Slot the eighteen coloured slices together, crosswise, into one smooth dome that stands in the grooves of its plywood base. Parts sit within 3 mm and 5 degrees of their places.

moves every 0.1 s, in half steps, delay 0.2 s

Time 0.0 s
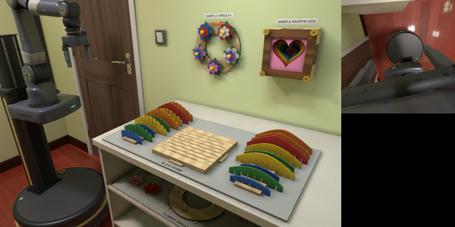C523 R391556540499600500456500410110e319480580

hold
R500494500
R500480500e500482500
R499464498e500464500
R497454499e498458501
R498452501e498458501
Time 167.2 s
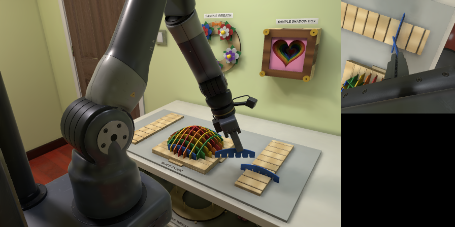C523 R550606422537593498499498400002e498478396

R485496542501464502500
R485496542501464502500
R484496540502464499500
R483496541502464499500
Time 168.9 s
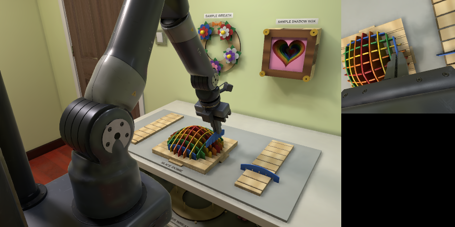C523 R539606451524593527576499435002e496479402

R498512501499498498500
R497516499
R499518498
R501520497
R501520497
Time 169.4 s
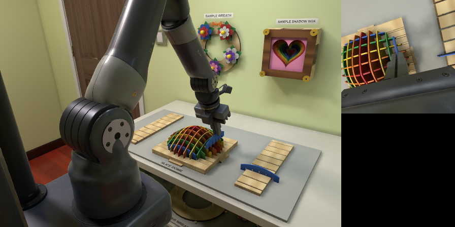C523 R538609452525593527577498436002e497481404

R499520498
R499516498
R499510498
hold
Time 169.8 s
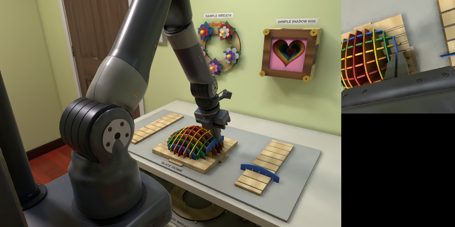C523 R539614452525593527577498436002e499484407

hold
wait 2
R500498500500500500510
R501498497500500500506
R501498497
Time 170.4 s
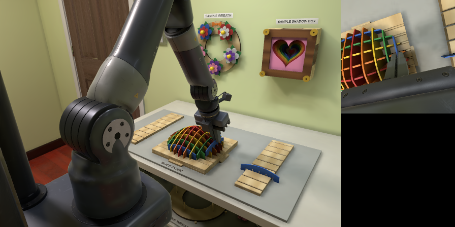C523 R538615452525593527577498436002e499484407

hold
hold
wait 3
R499478498
R501454497500502500500
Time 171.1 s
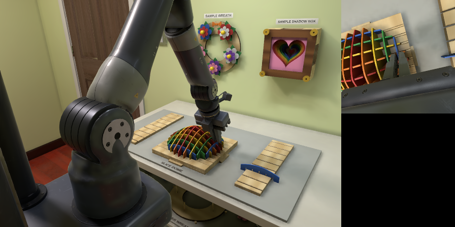C523 R539615452525593527577498436007e500484407

R509442488502514499500
R519444477502526499507
R526462470500534500500
R530484468500538500500
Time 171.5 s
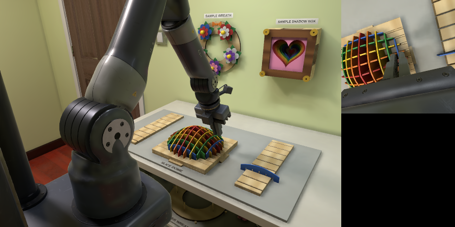C523 R540605450527593526572498431007e494478400

R528498469500538500500
R528502469500536500500
R527504467500538500500
R525504468500538500500
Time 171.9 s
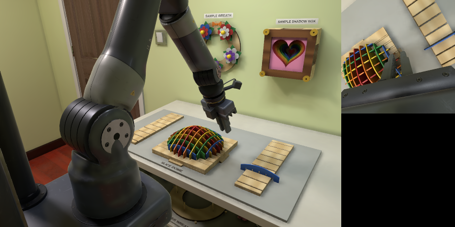C523 R546602443533593517550498413014e495477398

R525504468500538500500
R527504467502538499500
R526504466500538500500
R524504467500538500500
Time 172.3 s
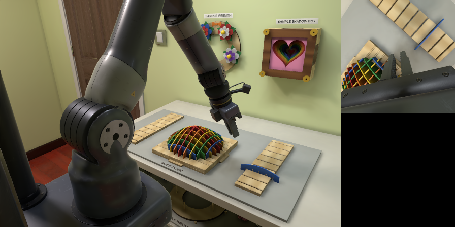C523 R551603437536593508527498404014e497478398

R525504468500538500500
R527504467500538500500
R524506467499538498500
R523506468499538498500
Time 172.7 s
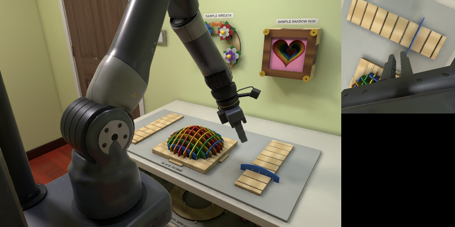C523 R558604429537593496494498400014e501480398

R524504467502538499500
R524504467502538499500
R524506467500538500500
R523510468500536500500
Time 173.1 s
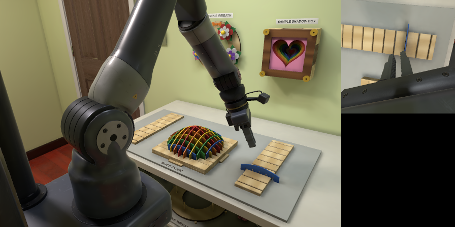C523 R563605422535593486465499406014e505483398

R522524470500534500500
R518536472500532500500
R510544482500520500500
R505542492500508500500
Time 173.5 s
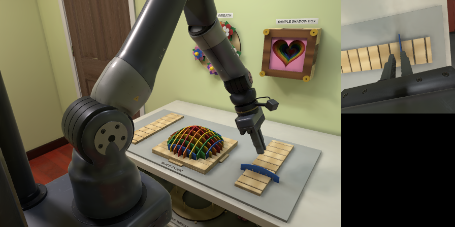C523 R567608416531593478444499417014e510486399

R501524497
R499506498
hold
hold
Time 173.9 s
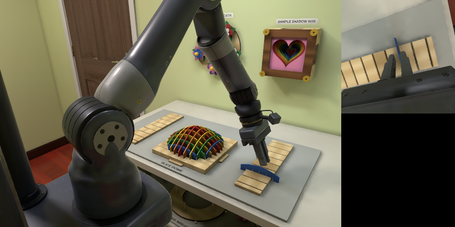C523 R569617414528593475436499423014e515491401

hold
hold
R497500499
hold
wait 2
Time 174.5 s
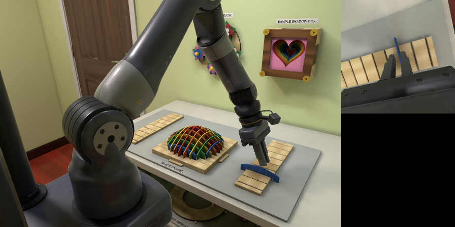C523 R569617414528593475436499423014e515491401

R499510498502500499500
R499522498
R500524500
R500520500
R499512498
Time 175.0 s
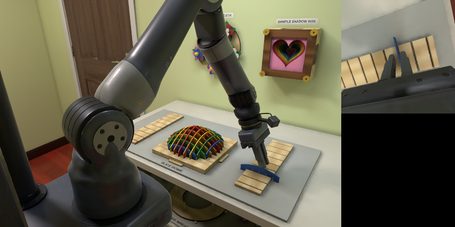C523 R569619414528593475436499423014e516493402

hold
hold
R499498498500500500487
hold
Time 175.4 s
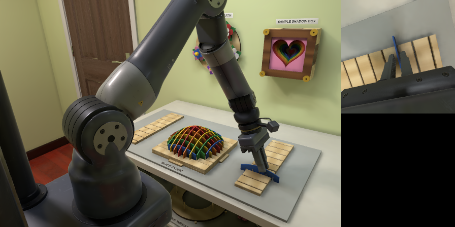C523 R569622414529593475436499423014e517495403

hold
hold
R500496500
R500478500
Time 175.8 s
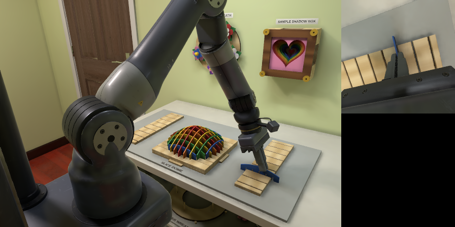C523 R569622414528593475436499423002e517495403

R498456501
R487430510502492499500
R476416522500484500500
R462430534500474500500
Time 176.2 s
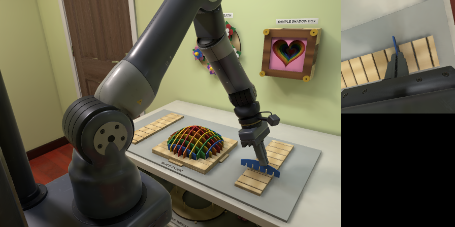C523 R569616415529593476437499423002e515492402

R452456545500466500500
R449474552500464500500
R448486553500464500500
R447490551500464500500
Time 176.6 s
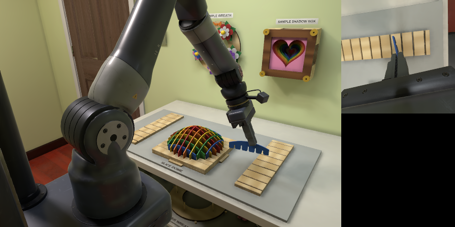C523 R559602425534593484458500409002e501481399

R448490553501462502500
R448490553501462502500
R447490551500464500500
R446490549500464500500
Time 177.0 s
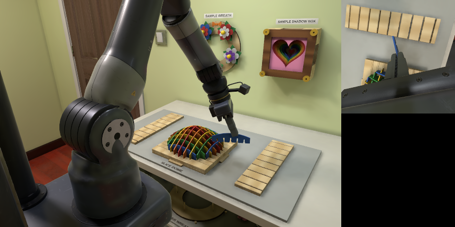C523 R547600437537593494485500401002e493478401

R448488550501464502500
R449488552501464502500
R447490551500464500500
R445490552500464500500
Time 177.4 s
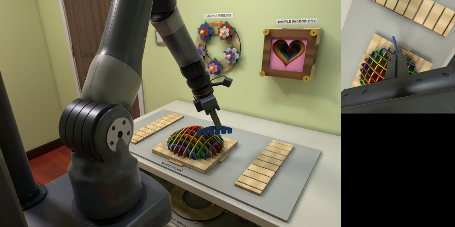C523 R536598449537593504513499401002e487476402

R447490551501464502500
R448488550501464502500
R447488548501464502500
R446488549502462499500
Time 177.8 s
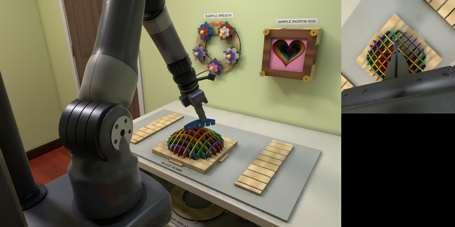C523 R525596459535593513537499407002e483476403

R446490549502464499500
R444496550501464502500
R447508548501464502500
R457530540500470500500
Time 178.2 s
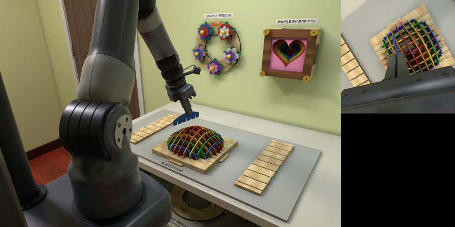C523 R512594472529593524564500423002e477476406

R466548530500478500500
R483552518501486502500
R494542506
R499524498
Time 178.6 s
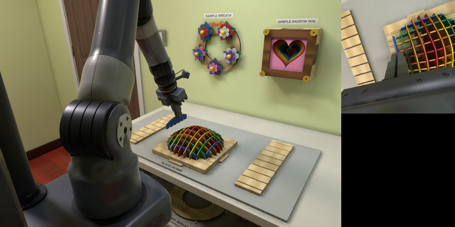C523 R505603480524593528577500436002e476481414

hold
hold
hold
hold
hold
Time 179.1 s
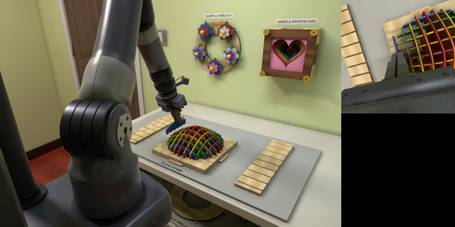C523 R504606480523593529577500436002e477483416

R503498498
hold
R501498497
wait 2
R503504498498500497500
R503512498497500495500
R502516499498500497500
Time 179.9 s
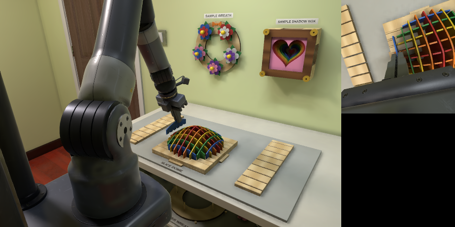C523 R505606480524593529577500436002e477482416

R501518497
R501520497
R501520497
R501520497
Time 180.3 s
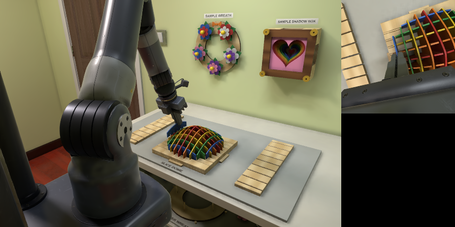C523 R505610480526593527577497436002e477485419

R501516497
R501508497
hold
hold
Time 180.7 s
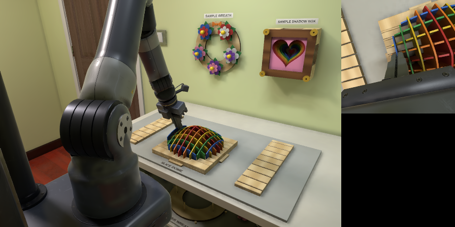C523 R505614480526593527577497436002e478487422

R501500497500500500510
R501500497500500500506
hold
hold
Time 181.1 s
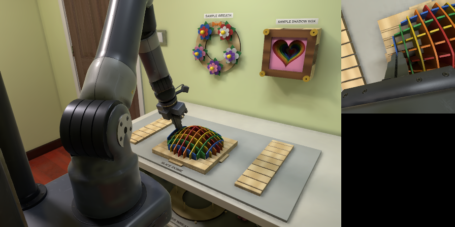C523 R505615480526593527577497436003e478487422

hold
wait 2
R499480498
R501460497
R501436490
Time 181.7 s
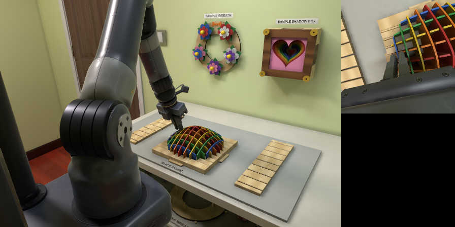C523 R505614479526593527577497436007e478487421

R501422478500500500540
R499426456500500500540
R501440432500500500540
R501456420500500500540
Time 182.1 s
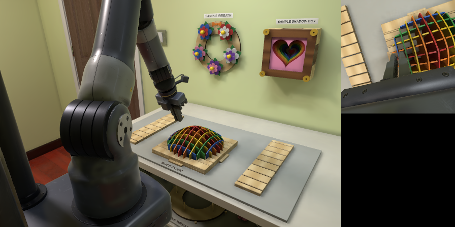C523 R505602478526593527577497436009e476480413

R500466418500500500540
R501476436500500500540
R502484457500500500540
R501494478498500501540
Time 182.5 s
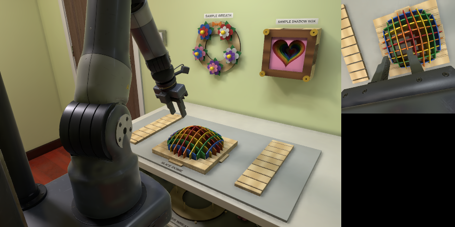C523 R505591460526593527577497436049e473469393

R499498494498500501540
R500500500500500500538
hold
hold
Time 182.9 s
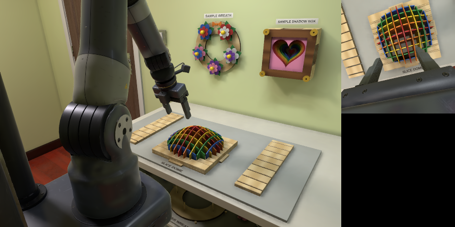C523 R504589456525593527577498436085e472468391

hold
hold
hold
hold
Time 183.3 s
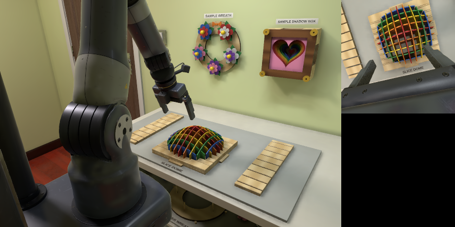C523 R505590456526593527577497436110e472468391

hold
hold
hold
hold
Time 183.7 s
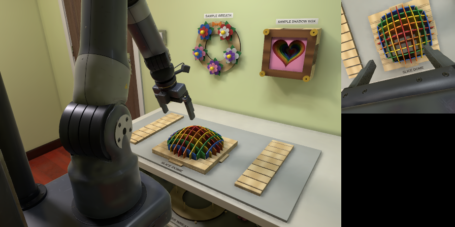C523 R505590456526593527577497436110e472468391

hold
hold
hold
hold
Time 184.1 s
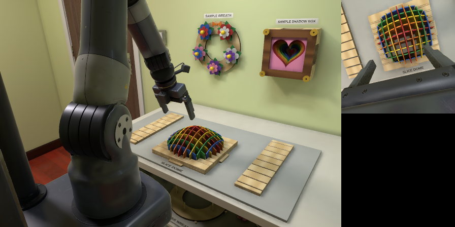C523 R505590456526593527577497436110e472468391

done
